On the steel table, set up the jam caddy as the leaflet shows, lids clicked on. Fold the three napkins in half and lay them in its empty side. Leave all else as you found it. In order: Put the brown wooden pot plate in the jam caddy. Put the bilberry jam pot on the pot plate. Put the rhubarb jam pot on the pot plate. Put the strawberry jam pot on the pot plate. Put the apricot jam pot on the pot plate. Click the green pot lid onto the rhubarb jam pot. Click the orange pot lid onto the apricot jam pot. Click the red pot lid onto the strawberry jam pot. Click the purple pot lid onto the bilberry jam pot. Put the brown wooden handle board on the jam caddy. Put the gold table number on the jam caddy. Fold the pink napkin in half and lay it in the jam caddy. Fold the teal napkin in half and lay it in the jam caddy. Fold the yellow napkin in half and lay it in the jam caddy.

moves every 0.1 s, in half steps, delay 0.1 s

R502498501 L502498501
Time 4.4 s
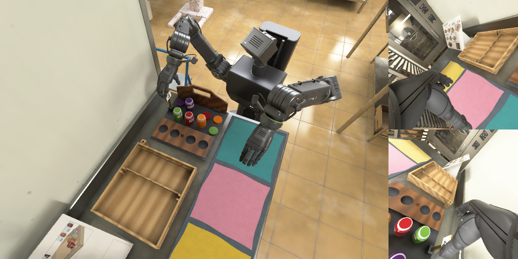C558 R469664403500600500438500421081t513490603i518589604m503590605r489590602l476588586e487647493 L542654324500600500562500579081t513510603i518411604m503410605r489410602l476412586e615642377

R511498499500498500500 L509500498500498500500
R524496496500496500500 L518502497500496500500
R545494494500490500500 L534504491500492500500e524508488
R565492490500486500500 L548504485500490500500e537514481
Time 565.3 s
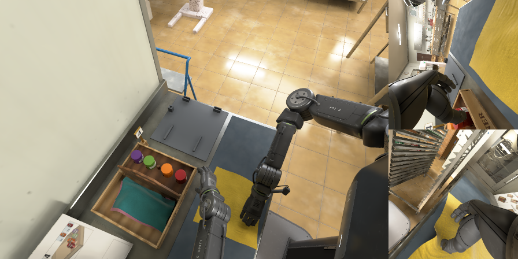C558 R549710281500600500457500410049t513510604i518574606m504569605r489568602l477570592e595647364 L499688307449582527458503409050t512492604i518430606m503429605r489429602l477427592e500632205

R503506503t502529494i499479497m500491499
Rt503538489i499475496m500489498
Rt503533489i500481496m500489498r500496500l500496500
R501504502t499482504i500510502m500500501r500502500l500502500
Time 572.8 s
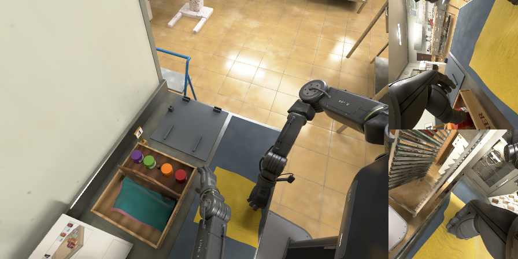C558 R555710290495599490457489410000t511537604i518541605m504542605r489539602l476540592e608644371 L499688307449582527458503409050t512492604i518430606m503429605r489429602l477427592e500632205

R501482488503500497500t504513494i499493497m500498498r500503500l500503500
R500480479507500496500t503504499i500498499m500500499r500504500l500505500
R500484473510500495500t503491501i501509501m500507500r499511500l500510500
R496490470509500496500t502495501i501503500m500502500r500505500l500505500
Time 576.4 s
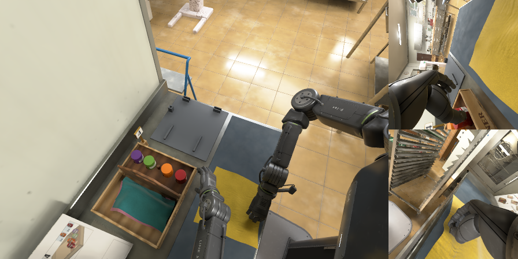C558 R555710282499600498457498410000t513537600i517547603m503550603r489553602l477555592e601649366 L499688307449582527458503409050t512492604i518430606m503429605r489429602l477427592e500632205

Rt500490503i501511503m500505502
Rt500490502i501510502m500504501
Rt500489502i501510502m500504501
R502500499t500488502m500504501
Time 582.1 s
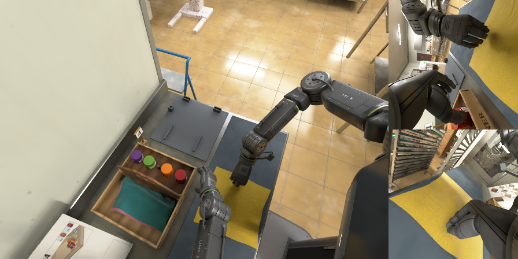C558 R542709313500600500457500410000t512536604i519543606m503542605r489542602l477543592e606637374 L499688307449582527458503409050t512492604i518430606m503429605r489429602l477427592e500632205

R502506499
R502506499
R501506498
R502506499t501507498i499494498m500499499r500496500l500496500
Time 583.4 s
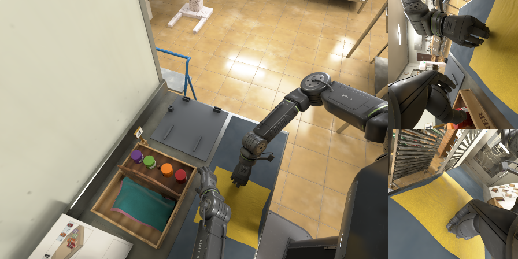C558 R542710313499600499457499410000t511539604i517542605m504543605r489538602l476539592e606637374 L499688307449582527458503409050t512492604i518430606m503429605r489429602l477427592e500632205

R506504514
R508506517
R507506519e505494504
R509506519501500498500e505494504
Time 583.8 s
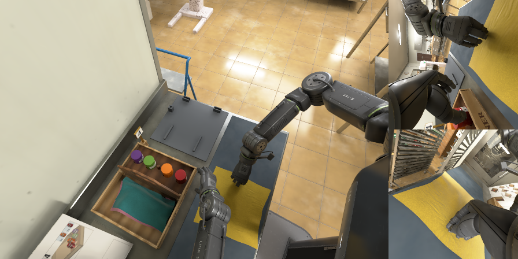C558 R542710314499600499458499409000t510540603i517542605m503544606r489538602l476539592e607637375 L499688307449582527458503409050t512492604i518430606m503429605r489429602l477427592e500632205

R508506521e505494504
R509506519
R511506520
R511506520
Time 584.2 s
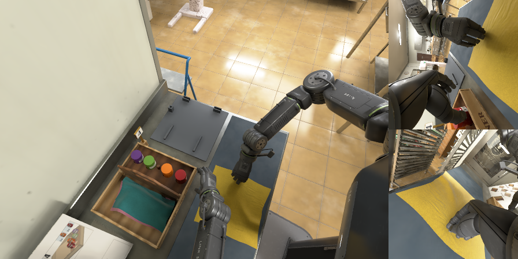C558 R543710317499600499458499409000t510541603i517542605m503544606r489538602l476539592e608636375 L499688307449582527458503409050t512492604i518430606m503429605r489429602l477427592e500632205

R511506520
R511506520
R509506519
R509506519
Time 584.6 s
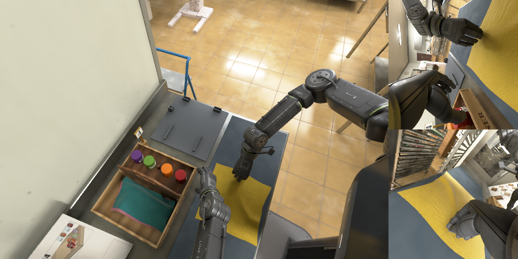C558 R544710319499600499458499409000t510541603i517542605m503544606r489538602l476539592e610635376 L499688307449582527458503409050t512492604i518430606m503429605r489429602l477427592e500632205

R509506519
R509506519
R509506519
R511506520
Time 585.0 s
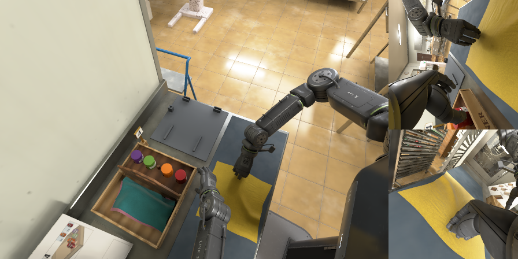C558 R545710322499600499458499409000t510541603i517542605m503544606r489538602l476539592e612635377 L499688307449582527458503409050t512492604i518430606m503429605r489429602l477427592e500632205

R511506520
R511506520
R509506519
R509506519
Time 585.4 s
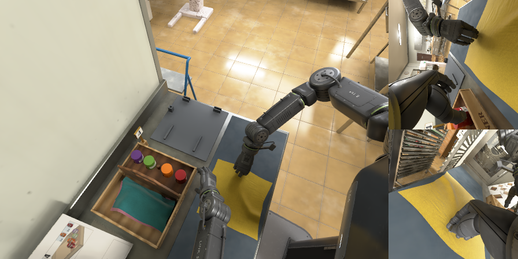C558 R546710324499600499458499409000t510541603i517542605m503544606r489538602l476539592e614634377 L499688307449582527458503409050t512492604i518430606m503429605r489429602l477427592e500632205

R509506519
R509508519
R509508519
R511508520
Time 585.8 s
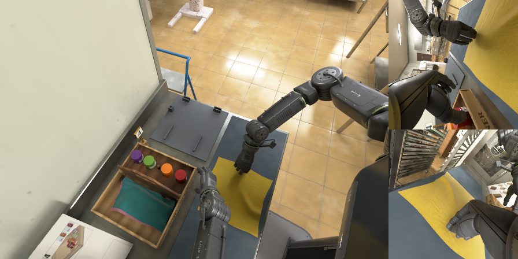C558 R547710327499600499458499409000t510541603i517542605m503545606r489538602l476539592e615634377 L499688307449582527458503409050t512492604i518430606m503429605r489429602l477427592e500632205

R511508520
R510508522
R509508519
R510508517
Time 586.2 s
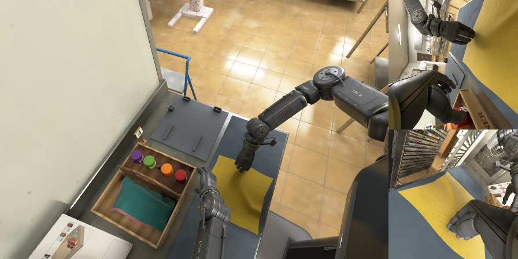C558 R548710329499600499458499409000t510541603i517542605m503545606r489538602l476539592e617634378 L499688307449582527458503409050t512492604i518430606m503429605r489429602l477427592e500632205

R508508515
hold
hold
hold
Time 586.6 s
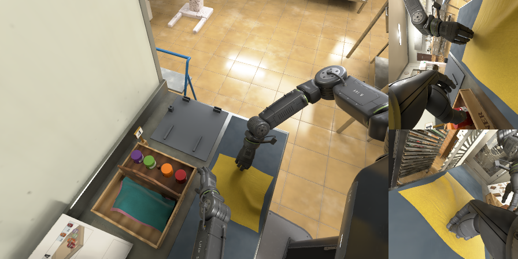C558 R548710330499600499458499409000t510541603i517542605m503545606r489538602l476539592e618634378 L499688307449582527458503409050t512492604i518430606m503429605r489429602l477427592e500632205

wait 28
R505496506t505518491i499487494m501492496
R506486502t506522488i499484493m501490496
R506472495t505515492i499489495m501494497r500502500l500502500
R506464485t502502499i499498499m501498499r500505500l500504500
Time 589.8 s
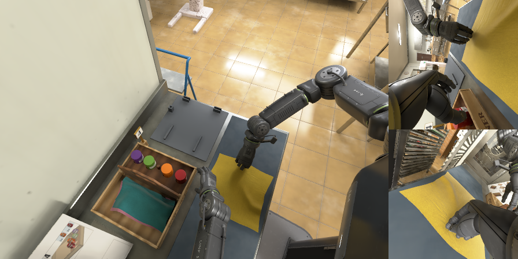C558 R549709331500600499458499409000t511543603i519539605m503543606r489538602l476540592e619633378 L499689308449582527458503409050t512492604i518430606m503429605r489429602l477427592e500632205

R506468479502500499500t502488502i499510501m500505500r500510500l500511500
R505478474t501493502i499507502m500501500r500505500l500505500
R506486473504500499500t501488502i499508501m500505500r500508500l500508500e487488502
R504490472t501494501i500503500m500501500r500503500l500503500
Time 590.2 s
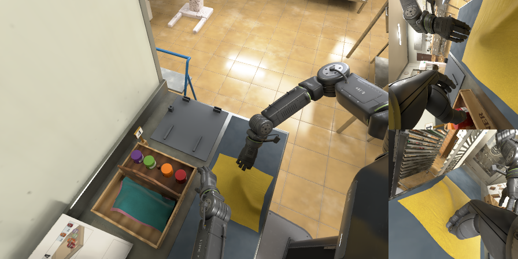C558 R550704328500600501458501409000t512536604i519546606m503546606r489546602l476547592e618631379 L499688307449582527458503409050t512492604i518430606m503429605r489429602l477427592e500632205

R506490471504500499500t500491500i499507499m500507499r500508500l500507500
R506490471t500498500i499502500m500501500r500501500l500501500
R506490471502500499500t501494500i499506500m500506500r500505500l501506500
R506492471502500499500t501498500i500502500m500502500r500502500l501503500
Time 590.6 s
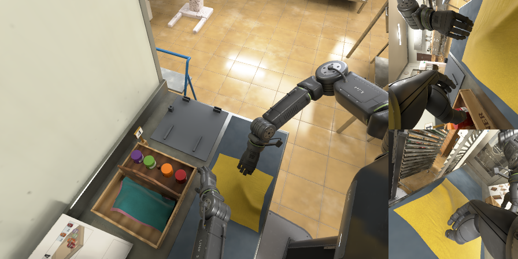C558 R550702323501600503457503410010t512528604i518551605m503550605r489551602l476552592e616630379 L499688307449582527458503409050t512492604i518430606m503429605r489429602l477427592e500632205

R506492471502500499500t500492500i500508500m500508500r500508500l500508500
R506492471502500499500t500498500i500502500m500502500r500502500l500501500
R506492471502500499500t500494500i500506500m500506500r500506500l500506500
R506492471502500499500t500498500i500501500m500502500r500501500l500502500
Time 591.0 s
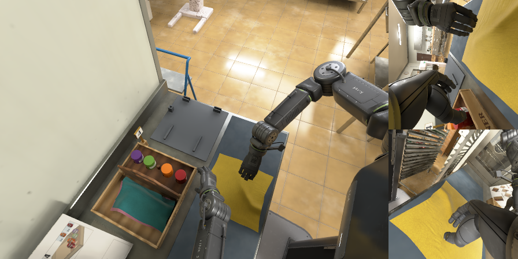C558 R551701319502600504457505410020t512523604i518556605m503556605r489556602l477558592e614630379 L499688307449582527458503409050t512492604i518430606m503429605r489429602l477427592e500632205

R506492471504500499500t500493500i500507500m500507500r500507500l500507500
R506492471t500498500i500502500m500501500r500501500l500501500
R506492471503500497500t500493500i500506500m500506500r500506500l500506500
R507494469503500497500t500498500i500501500m500501500r500501500l500501500
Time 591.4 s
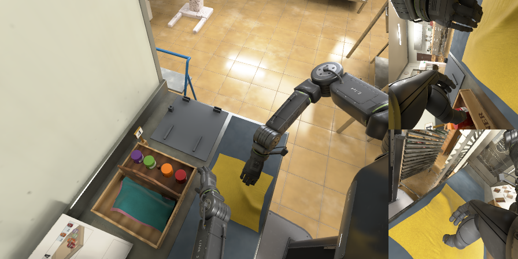C558 R552700314502600506457507410030t512518604i518561605m503561605r489561602l477563592e612631378 L499688307449582527458503409050t512492604i518430606m503429605r489429602l477427592e500632205

R508498467t500493500i500507500m500507500r500507500l500507500
R509500463504500499500t500498500i500502500m500502500r500502500l500501500
R507504460505500497500t500493500i500507500m500507500r500507500l500506500
R507506460505500497500t500498500i500501500m500501500r500501500l500502500
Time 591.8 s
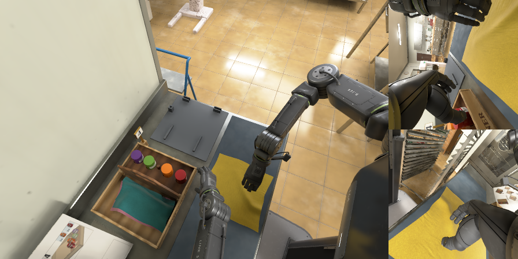C558 R553700309504600509458510410040t512513604i518566605m503566605r489566602l477567592e608632377 L499688307449582527458503409050t512492604i518430606m503429605r489429602l477427592e500632205

R506508458505500497500t500493500i500506500m500506500r500507500l500507499
R506508458504500499500t500498500i500502500m500502500r500502500l500502499
R506508458504500499500t500493500i500507500m500507500r500507500l501504500
R508508459505500497500t500498500i500502500m500502500r500502500
